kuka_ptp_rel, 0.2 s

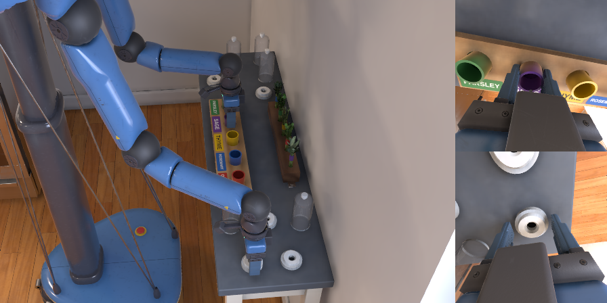R joints 31 14 72 0 -86 -31, 457 -438 874, 0 0 -100, 0 -100 0, 66. L joints -17 4 88 0 -92 17, 448 106 894, 1 0 -100, 0 -100 0, 39. Torso joints 834. Base. Camera 309 -1296 2147, 7 71 -71, 100 -9 0

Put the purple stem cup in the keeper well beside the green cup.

R: GRIP(38.4)
L: PTP_REL {A1 0.03, A2 0.08, A3 -0.08, A4 0.00, A5 0.01, A6 -0.03}
L: GRIP(58.2)
